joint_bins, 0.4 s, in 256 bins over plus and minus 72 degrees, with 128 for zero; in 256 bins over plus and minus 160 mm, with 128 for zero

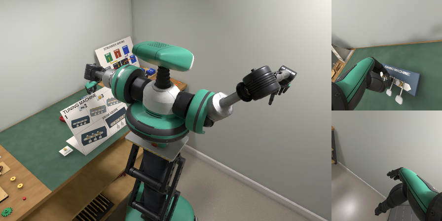R joints 16 147 -28 112 -29 35 164, 391 -450 418, 0 0 -100, 100 0 0, 96, tips 15 -12 123, 21 106 124, 4 106 125, -13 107 122, -28 104 102. L joints 34 80 -63 56 62 -74 117, 245 761 58, -1 0 -100, 66 -76 0, 0, tips 13 -37 124, 16 -59 125, 7 -45 63, -10 -42 56, -22 -42 51. Torso joints 400. Base. Camera -763 -430 1092, 69 37 -62, 50 -86 5

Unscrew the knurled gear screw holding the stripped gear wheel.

128 128 128 128 128 128 128 255 128 128 128 128 128 128 128 128 128 128 128 128 128 128 128 141 110 133 96 123 112 135 1 129 127 127 128 128 128 128 128 128 128 128 128 128 128 128 128 128 128 128
